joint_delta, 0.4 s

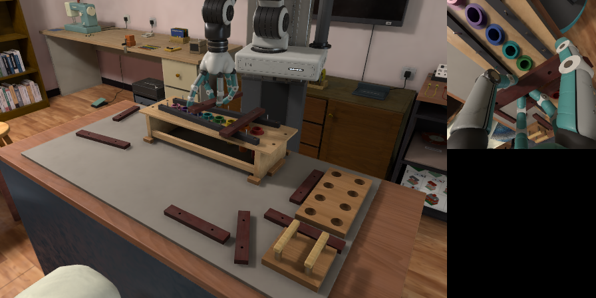R joints 6 12 123 -1 45 -73, 481 -50 205, 0 -1 -100, 39 92 -1, 30, tips 0 -23 145, 89 -29 145, 13 18 146, -13 18 146, -89 -29 145. Torso joints 711. Base. Camera 1354 310 571, -81 -32 -50, -36 93 0

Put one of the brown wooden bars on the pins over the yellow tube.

R443510533505460457485t500508496i500500500m500492497r501494498l500500500
